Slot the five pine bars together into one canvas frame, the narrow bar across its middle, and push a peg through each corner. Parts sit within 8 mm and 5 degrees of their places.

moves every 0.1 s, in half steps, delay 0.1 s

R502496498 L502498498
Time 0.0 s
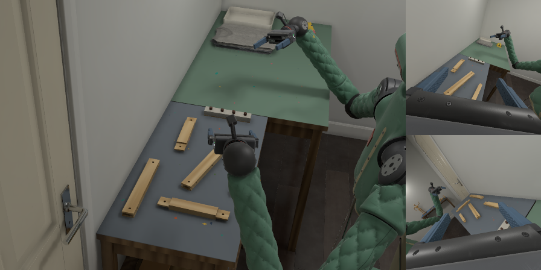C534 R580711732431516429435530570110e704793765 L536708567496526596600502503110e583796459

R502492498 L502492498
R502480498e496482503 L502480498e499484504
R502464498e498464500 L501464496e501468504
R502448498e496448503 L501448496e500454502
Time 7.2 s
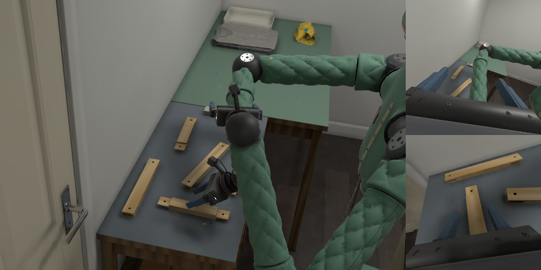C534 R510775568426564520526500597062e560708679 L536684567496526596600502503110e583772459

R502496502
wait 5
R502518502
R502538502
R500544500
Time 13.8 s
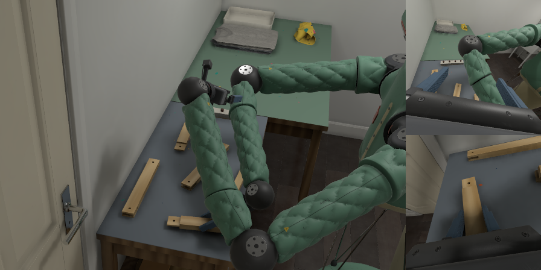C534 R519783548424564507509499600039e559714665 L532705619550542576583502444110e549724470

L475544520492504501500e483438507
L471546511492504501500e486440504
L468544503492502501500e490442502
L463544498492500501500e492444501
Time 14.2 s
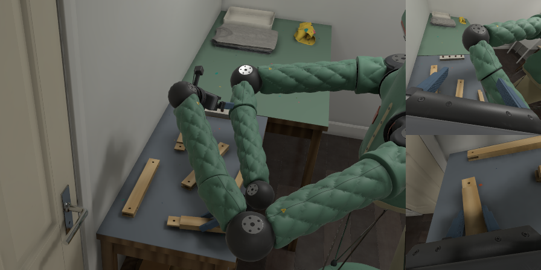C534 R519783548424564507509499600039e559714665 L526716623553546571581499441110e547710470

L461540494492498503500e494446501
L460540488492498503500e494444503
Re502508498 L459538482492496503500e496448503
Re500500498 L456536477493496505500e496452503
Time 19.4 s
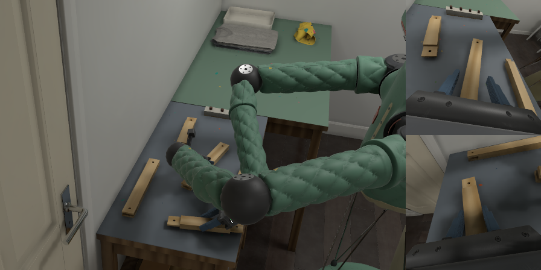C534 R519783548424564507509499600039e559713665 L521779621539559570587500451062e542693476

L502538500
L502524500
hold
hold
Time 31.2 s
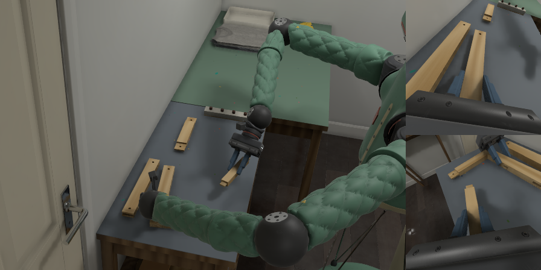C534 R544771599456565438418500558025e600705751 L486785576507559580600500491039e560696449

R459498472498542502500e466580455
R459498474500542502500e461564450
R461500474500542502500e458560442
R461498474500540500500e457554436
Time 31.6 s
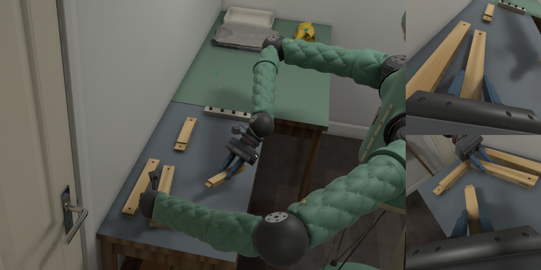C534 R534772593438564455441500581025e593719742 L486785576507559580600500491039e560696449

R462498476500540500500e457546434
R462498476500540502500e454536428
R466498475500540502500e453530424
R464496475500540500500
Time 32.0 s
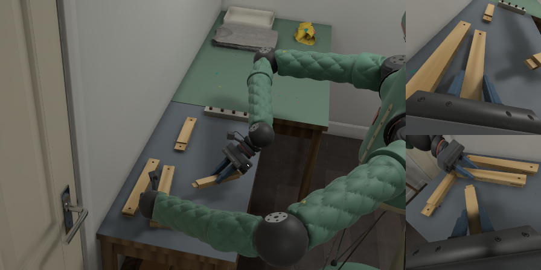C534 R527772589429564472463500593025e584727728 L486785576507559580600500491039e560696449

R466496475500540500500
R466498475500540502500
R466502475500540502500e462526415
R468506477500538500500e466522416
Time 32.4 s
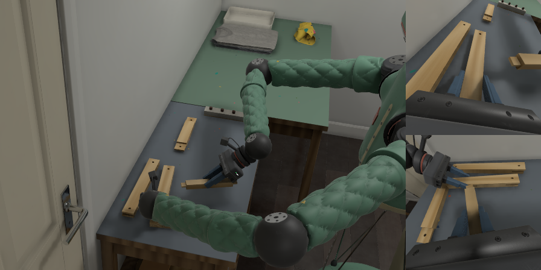C534 R519772583424564493490500600025e576732712 L486785576507559580600500491039e560696449

R472520480500534500500e474526425
R482536487500526500500e479510445
R491548493e482492464
R498544498500504502500e491494483
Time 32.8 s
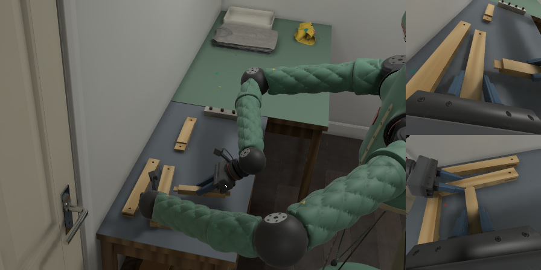C534 R515779580424564507509500600025e571733701 L486785576507559580600500491039e560696449

R503530504e499506494
hold
hold
R502496500
hold
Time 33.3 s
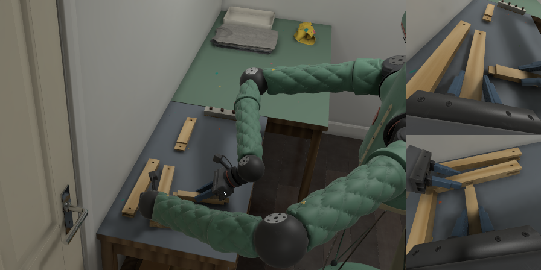C534 R515783580423564507509500600025e571733701 L486785576507559580600500491039e560696449

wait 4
R501496504
hold
hold
hold
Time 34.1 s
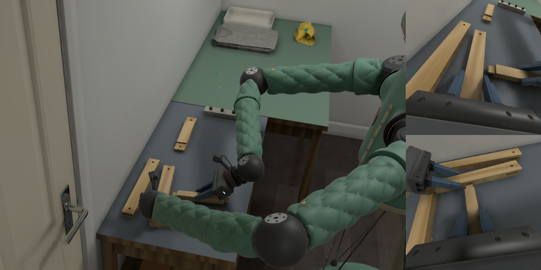C534 R515783580423564507509500600025e571733701 L486785576507559580600500491039e560696449

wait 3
R492502503
R482508503
R476508504e501498494
R476502504
R472500504
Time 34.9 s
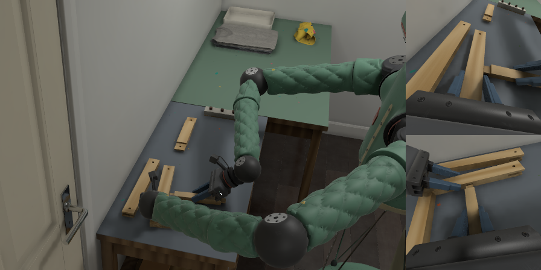C534 R510784581423564507509500600025e571732701 L486785576507559580600500491039e560695449

R472500504
R480500503
hold
R498500502
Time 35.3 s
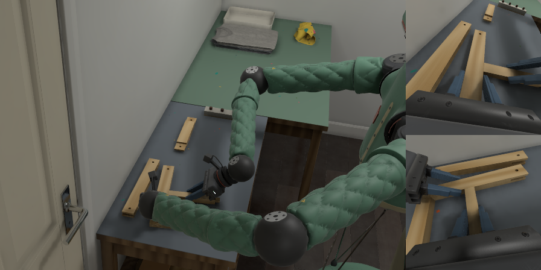C534 R507784581423564507509500600025e571732700 L485785576506559580600500492039e560696449

R502500502
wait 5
R502500502500500498523
hold
hold
R502500502
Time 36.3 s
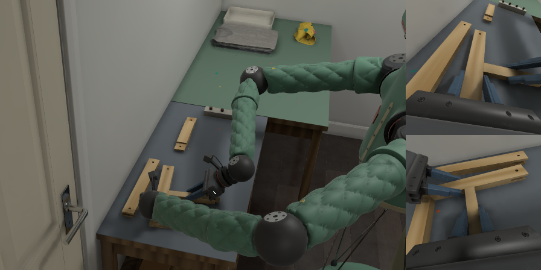C534 R507784581424564507509500600048e571732700 L485785576507559580600500492039e560696449

hold
hold
R508482501
R520452501
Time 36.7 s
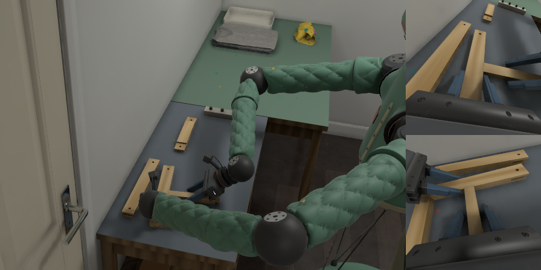C534 R507784581424564507509500600048e571732701 L486785576507559580600500491039e560696449

R523432517500492500514
R517430542500480502500e515450568
R505440570500468502500
R495450584500462500500
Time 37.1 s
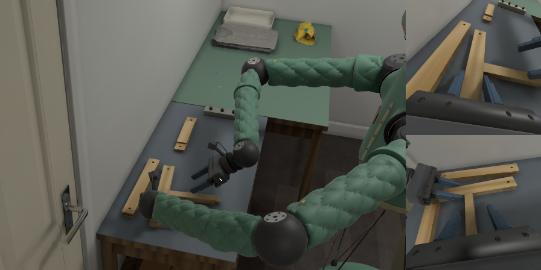C534 R510771588423564498497500600062e575723713 L486785576507559580600500491039e560696449

R490458589500460500500e562452622
R492462588498460500500e567448613
R492464590498458500500
R492468588498460500500
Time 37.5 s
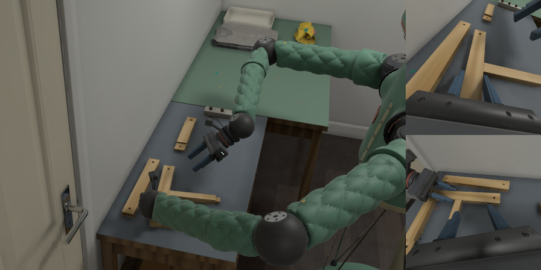C534 R508763608428564473465500594062e589712738 L486785576507559580600500491039e560696449

R492472590500460500500e576444591
R494480590500460500500e572434580
R494488588500460500500e563430565 Le490508514
R495496592500458500500e557422552 Le490510512
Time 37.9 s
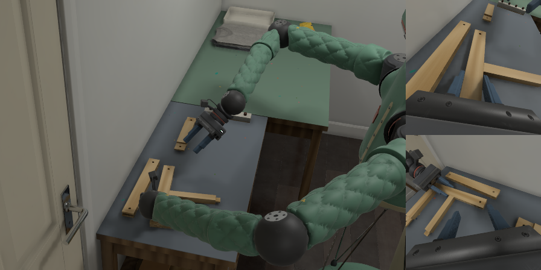C534 R506760627438564454440500580062e604699755 L486785576507559580600500491039e560696449

R495498582498462500500e539416530 L502498502
R496500565498472500500
R498504553500478500500
R499504547500478500500e509458503
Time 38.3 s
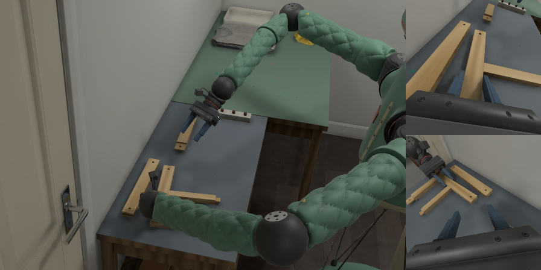C534 R505760639447563443427500568062e612684761 L486785576507559580600500491039e560696449

R498506549500478500500e519514515
R500512553500478500500e526564524
R501516555500476500500
R499516559500472500500
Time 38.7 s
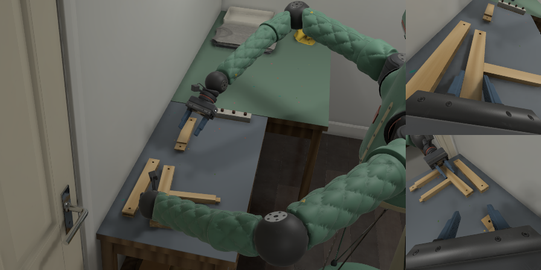C534 R504762649457563436417500556062e619691766 L486785577507559580600500491039e560696449

R501524571500468500500
R500526585500462502500
R499528593498458502500
R498530585498462500500
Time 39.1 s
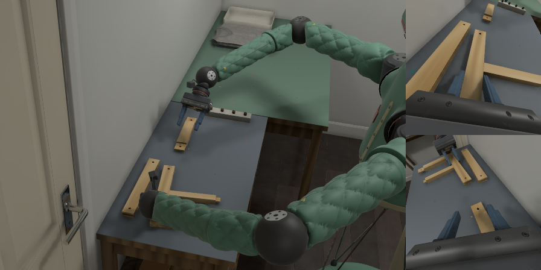C534 R504768666474563427406500533062e625708770 L486785577507559580600500491039e560696449

R500534565500472500500
R502530536500482502500
R503518516
hold
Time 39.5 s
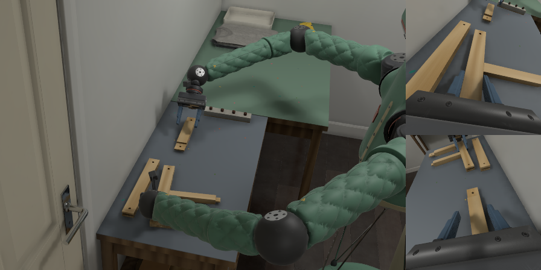C534 R503774675485562423402500519062e626715769 L486785577507560580600500491039e560696449

hold
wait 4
R502498498
hold
hold
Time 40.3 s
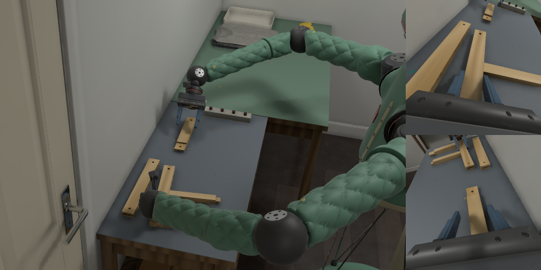C534 R503774675485562423402500519062e626715769 L486785577507560580600500491039e560696449

hold
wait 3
R500518500e482510489
R498538500
R498546500
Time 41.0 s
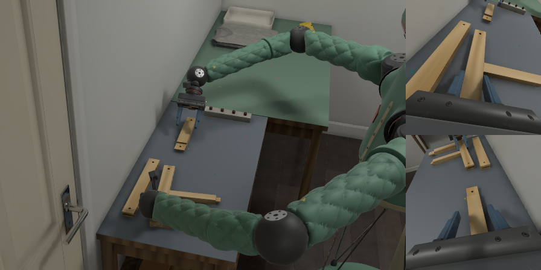C534 R503777675485562423402500519062e625716768 L486785577507560580600500491039e560696449

R498538500
R502524500
hold
hold
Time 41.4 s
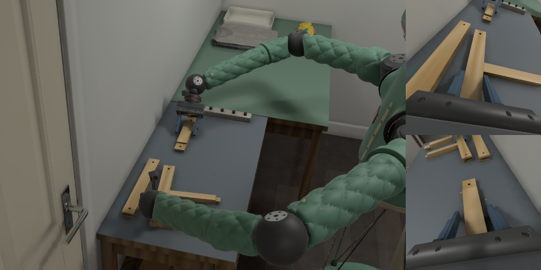C534 R503784675485562423402500519062e624719767 L486785577507560580600500491039e560696449

R502498500500500500460
R502498500500500500460
R502498500500500500460
R502496500500500500460
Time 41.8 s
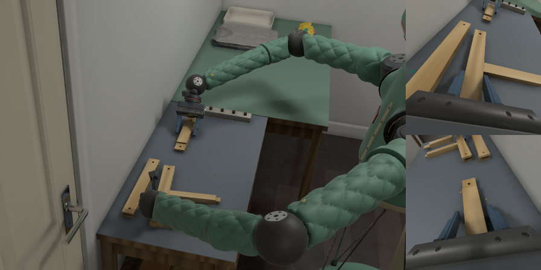C534 R503784675485562423402500519039e624719767 L486785577507560580600500491039e560696449

R502496500500500500461
hold
R502492502
R502470502
R502444498
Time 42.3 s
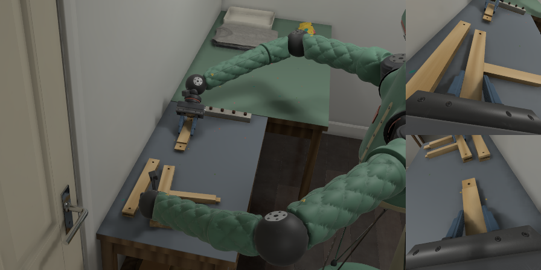C534 R503783675485562423402500519039e625718768 L486785577507560580600500491039e560696448

R504428485500508500500
R510430472500518500500e503462508
R515440457500528500500
R516452447500534500500
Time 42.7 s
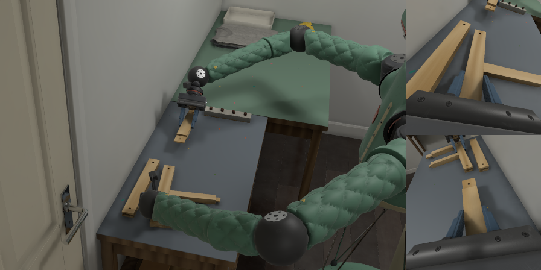C534 R504770671478562425404500527039e627709770 L486785577507560580600500491039e560696449

R517464441500536500500
R517464443500538500500
R518468446500536500500
R518472450500532500500e466410479
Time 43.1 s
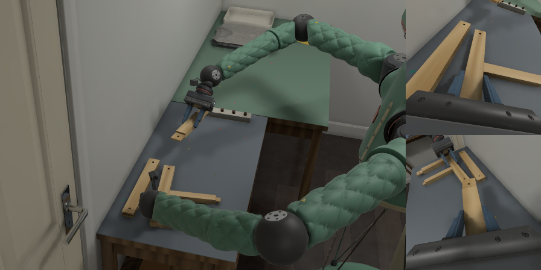C534 R507763659460563433414500551039e626695771 L486785577507560580600500491039e560696449

R515478457500528500500e466418477
R514482461500526500500e468444477
R515486465500524500500e475482484
R516494463500524498500e475524486
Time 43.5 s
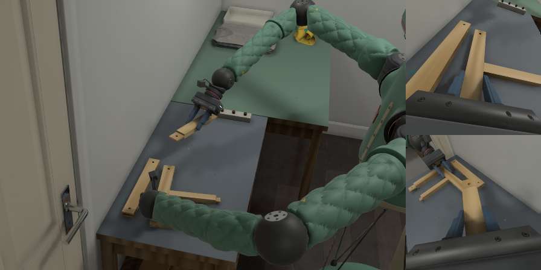C534 R509759651448563442426499567039e622683768 L486785577507560580600500491039e560696449

R517492455500528500500e478562491
R520496448500534500500e471584486
R520496446498540502500e464584477 Le490504512
R521502444498540502500
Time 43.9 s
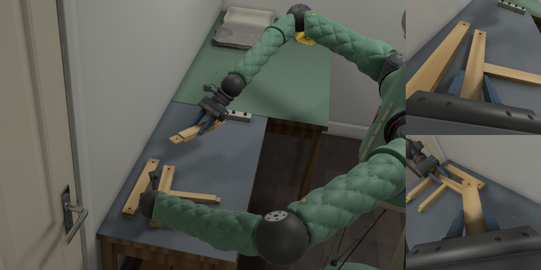C534 R513759640435563457444500583039e618696766 L486785577507560580600500491039e560696449

R521510444498540500500
R520514446500538500500
R522522446500538502500e434558440
R524526446500538502500
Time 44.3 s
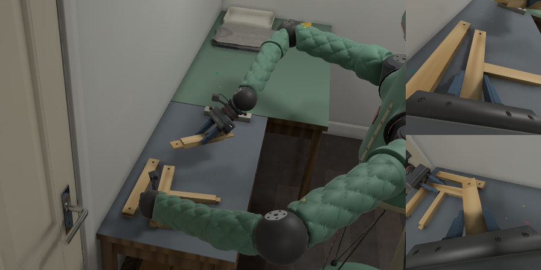C534 R516762630427563474466500594039e607710756 L486785577507560580600500491039e560695449

R524526448500538500500
R526532447500538500500
R524534449500538500500e434556416
R521538454500534500500e442552418
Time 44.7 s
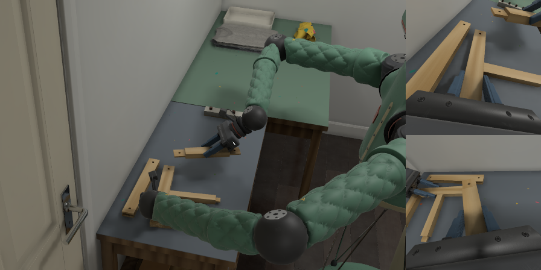C534 R522769617422562497496500600039e593721741 L486785576507560580600500491039e560695449

R517544467500524500500e461548437
R513552480500516500500e479546457
R507550493
R504544499
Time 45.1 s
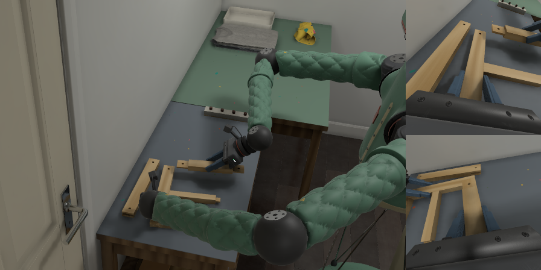C534 R524779612422562507509500600039e588729732 L486785576507559580600500491039e560695449

R502526502
hold
hold
hold
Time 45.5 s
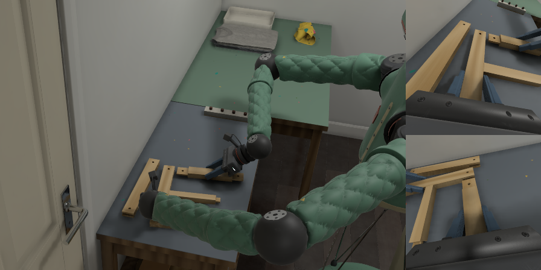C534 R524783612422562506508500600039e589732732 L486785576507559580600500491039e560695449

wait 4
R503498504
hold
hold
hold
R502496500
hold
hold
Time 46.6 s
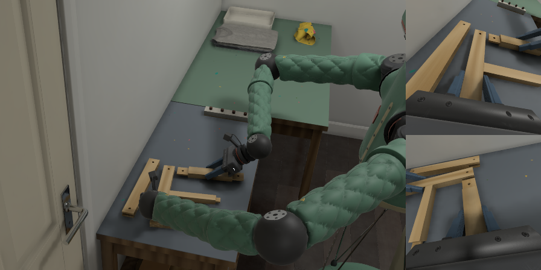C534 R524783613422562506508500600039e589732732 L486785576507559580600500491039e560695449

hold
R494504501
R484508503500502500500
R478508504
R476500504
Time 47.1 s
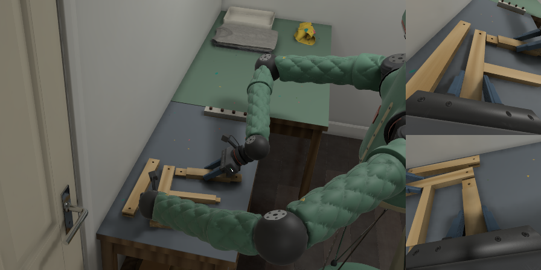C534 R520784613422562507509500600039e589733731 L486785576507559580600500491039e560695449

R474500504e493494493
R468500503
R464500504
R466500503
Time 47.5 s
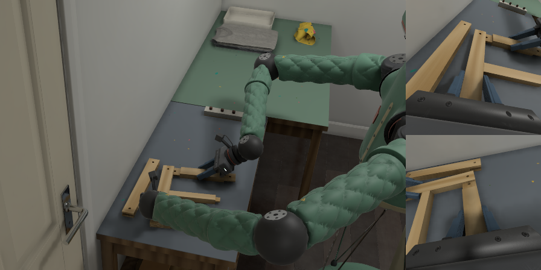C534 R515784613422562507509500600039e587731730 L486785576506560580600500492039e560695449

R466500505
R470500505
R480500503
hold
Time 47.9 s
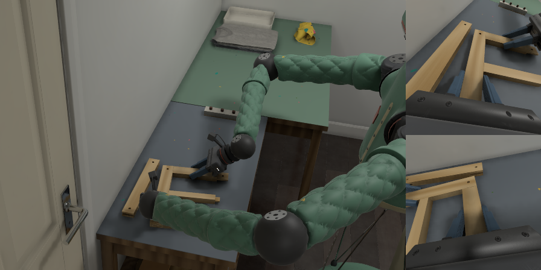C534 R509784614422562507509500600039e587731730 L485785576505560580600500494040e560695449

R504500501500500500500
R512500502500498500500e500498500
R512500502
hold
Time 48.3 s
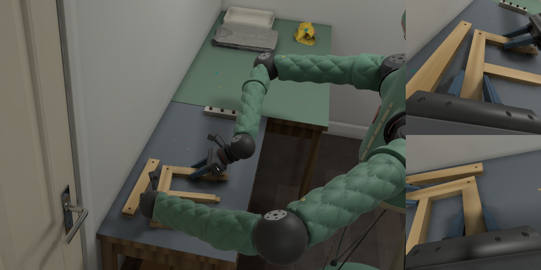C534 R510784614422562507508500600039e587730730 L486785576506560580600500492040e560695449

hold
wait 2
R502500502500498500500
R503500504500496500500
hold
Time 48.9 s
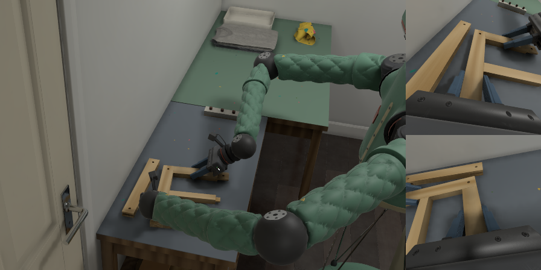C534 R510784614422562506507500600039e587730731 L486785576507560580600500492039e560695449

hold
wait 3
R502500502500498498523
hold
hold
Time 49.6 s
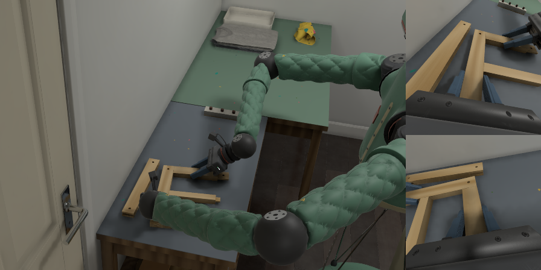C534 R510784614422562505506500600043e588730731 L486785576507559580600500492039e560695449

R502500502
R502496502500500500500
hold
R508482501
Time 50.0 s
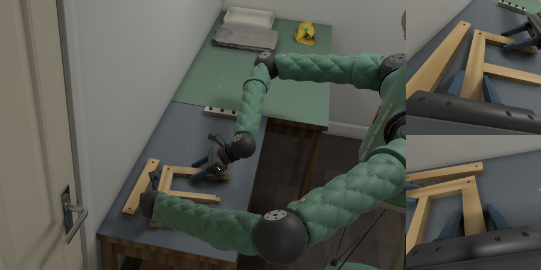C534 R510784614422562505506500600062e588730731 L486785577507559580600500491039e560695449

R520454499
R517426493500492500500e495464507
R499408484500482500500e491444509
R476406476500472500500e492436511
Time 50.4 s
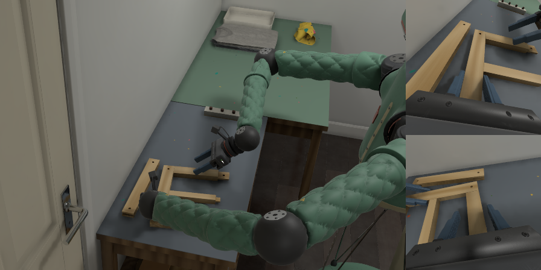C534 R512770612422562499498500600062e587723733 L486785577507559580600500491039e560695449

R460406468498464502500e493436509
R452412467498462502500e495440509
R452412467498460502500e495438505
R452418467498460502500e494440503
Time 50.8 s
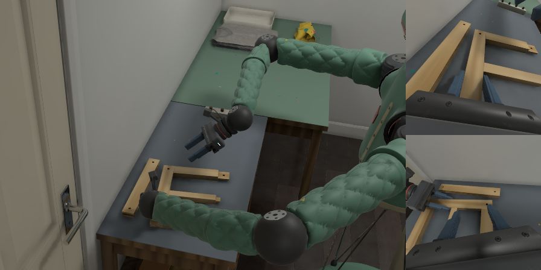C534 R503754606424562480475500597062e586709735 L486785577507559580600500491039e560695449

R452426467498460502500e491442495
R454442467498462500500
R454456467498460500500
R454472467498460500500
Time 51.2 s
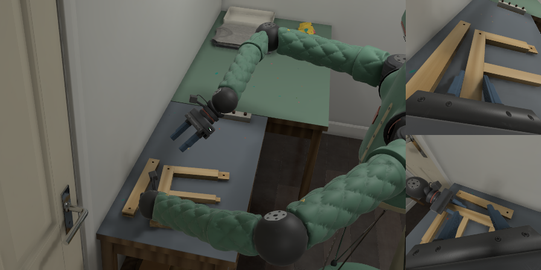C534 R493742598432561459449501586062e585697735 L486785577507559580600500491039e560695449

R454490469498460502500
R456506469498460502500e476468465
R459522470498460502500
R459536472498462502500
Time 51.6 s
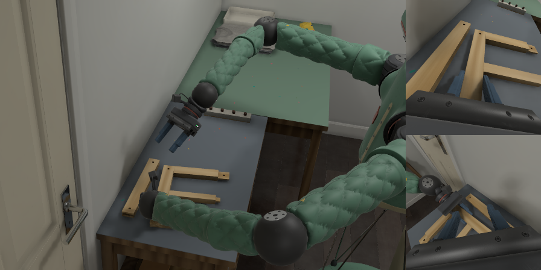C534 R483743592446560441427501568062e581690729 L486785577507559580600500491039e560695449

R459550474498464502500
R461558474498466502500e473594456
R463562474498466502500e476640451
R465572473498464500500
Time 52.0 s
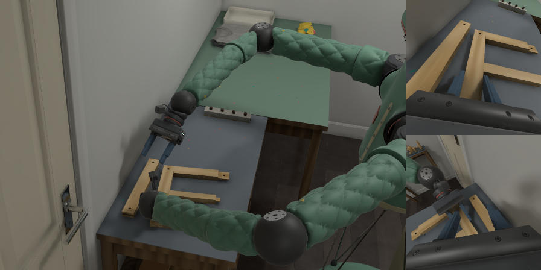C534 R474755586461559429412500548062e576703722 L486785576507559580600500491039e560695449

R461574472498462502500
R463574474498462502500
R472568478500470502500
R484554486500482502500
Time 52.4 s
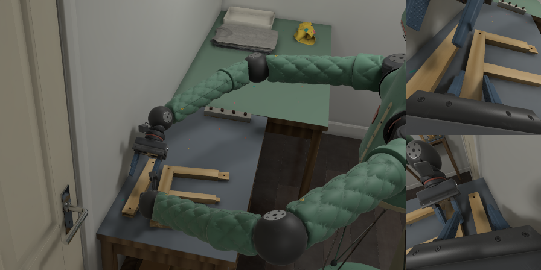C534 R466771580480558421403501525062e573727708 L486785577507559580600500491039e560695449

R495528495500492502500
hold
hold
hold
hold
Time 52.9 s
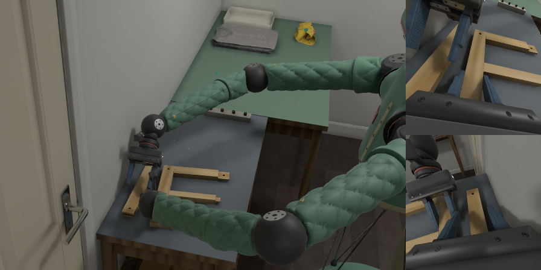C534 R466775580483558421402500521062e573731705 L486785577507559580600500491039e560695449

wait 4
R498518500
R498538500
R500546500
R500534500
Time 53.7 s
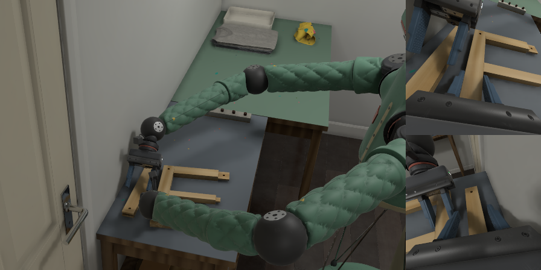C534 R465780580483558421402500521062e573734703 L486785576507559580600500491039e560695449

R502520500
hold
hold
R502496502500500500460
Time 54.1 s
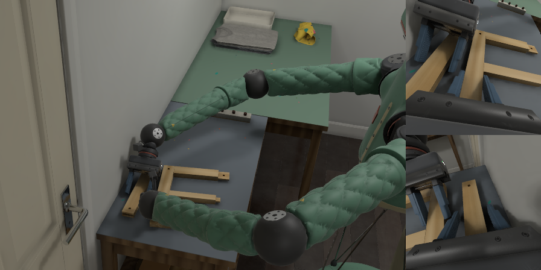C534 R465784579483558421402500521062e573736702 L486785577507559580600500491039e560695449

R502496502500500500460
R502496502500500500460
R502496500500500502460
R502496500500500502490
